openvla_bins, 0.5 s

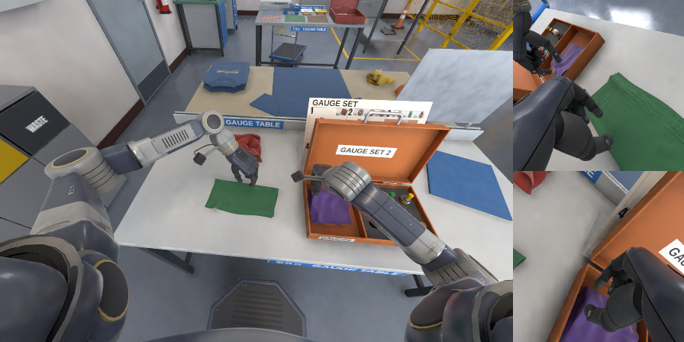R 199 57 623, 1 61 79, 13 -79 60, 14, tips 15 26 124, 15 68 125, 6 43 74, -10 40 67, -22 39 60. L -38 39 635, 0 61 79, -90 -34 26, 14, tips 15 -26 125, 15 -67 125, 7 -43 74, -10 -40 66, -21 -39 59. Base. Head 5 52. Camera 607, 0 -61 -79

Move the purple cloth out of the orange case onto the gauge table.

133 133 124 128 112 107 79 128 120 128 128 136 128 128 128 128 128 128 128 128 128 128 128 128 128 128 128 128 39 128 128 128 128 128 128 128 128 128 128 128 128 128 128 128 128 128 128 128 128
